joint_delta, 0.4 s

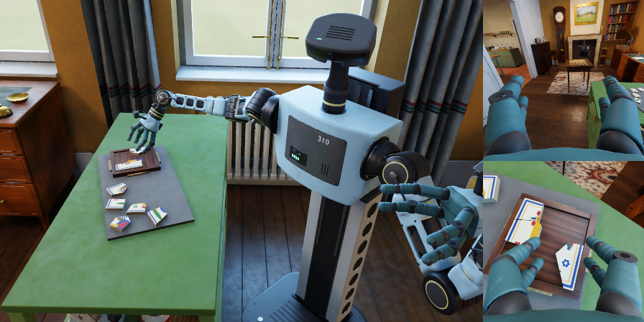R joints -42 51 65 69 -94 65 -147, 267 -754 840, 61 -12 -78, -9 -99 8, 65, tips 19 -41 131, 19 40 131, -19 41 131, -19 -41 131. L joints 16 41 62 130 -80 92 -100, 360 371 1242, 85 -52 -7, -52 -85 -7, 112, tips 19 66 131, 19 -66 131, -19 -66 131, -19 66 131. Torso joints 648. Base. Camera 872 533 1644, -57 -62 -54, -75 67 2

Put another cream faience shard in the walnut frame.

R464485492651528577485501t500500500i500500500m500500500r500500500 B500500500
